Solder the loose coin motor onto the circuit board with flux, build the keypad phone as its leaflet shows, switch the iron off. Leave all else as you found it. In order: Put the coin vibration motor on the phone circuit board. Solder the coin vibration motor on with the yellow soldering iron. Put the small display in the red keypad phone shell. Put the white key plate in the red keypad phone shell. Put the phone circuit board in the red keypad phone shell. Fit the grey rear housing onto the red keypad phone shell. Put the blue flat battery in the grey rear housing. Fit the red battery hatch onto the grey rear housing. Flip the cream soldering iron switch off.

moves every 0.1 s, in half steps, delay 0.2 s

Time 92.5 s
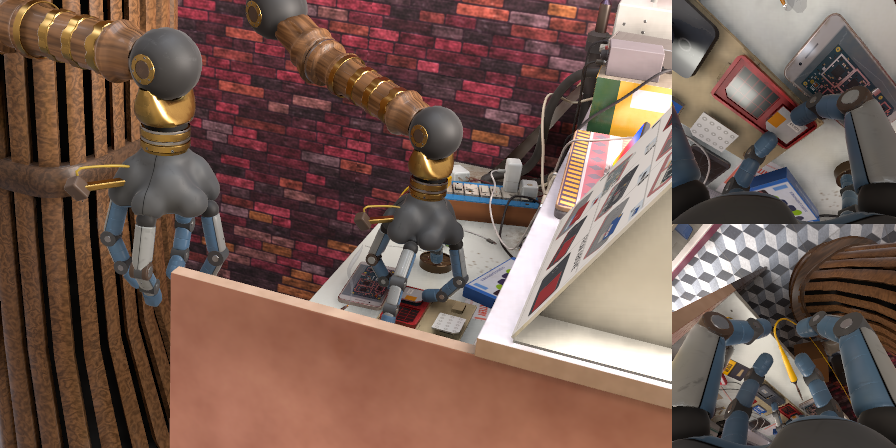C525 R454639507500600500522500598050t500465679i535500678m500534679r466500679e368558563 L544678579499600498407500537029t500524664i639500661m500475663r361500661e478580656

Lt500501500i499500500m500499500
Lt500502500m500498500
Lt500503500m500497500
Lt500506500i503500499m500494500r498500499
Lt500507499i503500499m500493499r498500500
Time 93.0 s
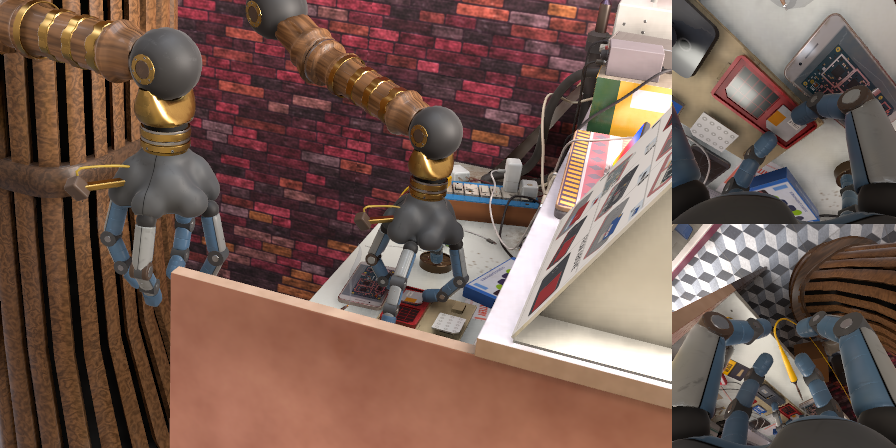C525 R454639507500600500522500598050t500465679i535500678m500534679r466500679e368558563 L544678579499600498407500537032t500526664i637500662m500474663r361500661e478580656

Li506500497r499500501
Li502500500r499500500
Li501500500r496500497
L500498500i502500498r496500497
L500492500i503500497
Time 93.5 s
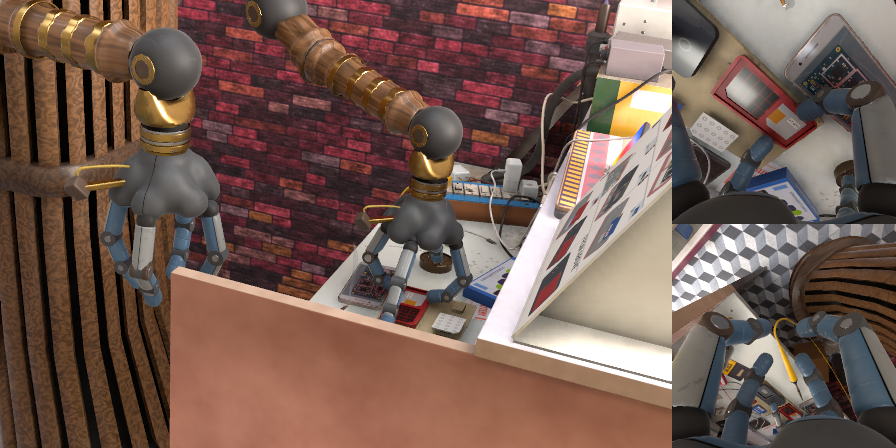C525 R454639507500600500522500598050t500465679i535500678m500534679r466500679e368558563 L544678579499600498407500537047t500533663i643500660m500467662r358500661e478580656

L501480497500498500500
L506466489500496500500i501500500
L522468465498492501500
L544484432498484501500i500501500
L553498418498478501500
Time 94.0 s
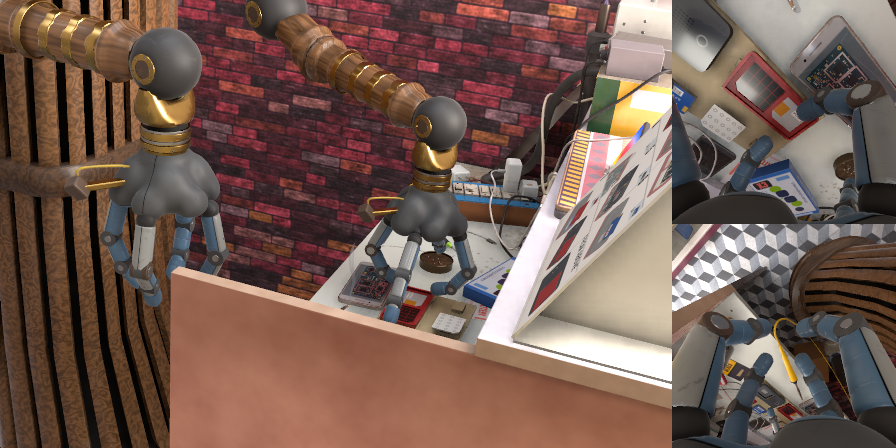C525 R454639507500600500522500598050t500465679i535500678m500534679r466500679e368558563 L546672577499600497406500535047t500533663i646500657m500467662r354500657e478580655

L546504423498480501500i501500499
L531504449499486498500
L513500479
L502498499
hold
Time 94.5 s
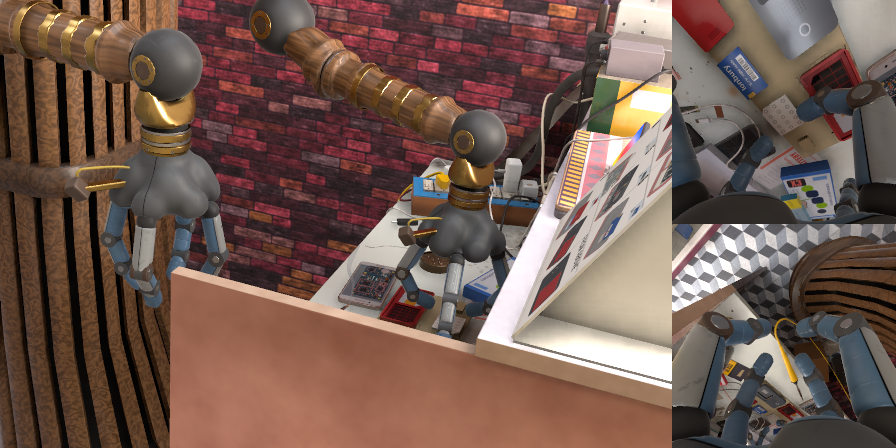C525 R455639507499600500521500598050t500465679i535500678m500534679r466500679e368558563 L557672559498600495402499520047t500533663i646500657m500467662r354500658e482581631

hold
hold
hold
L500500500
hold
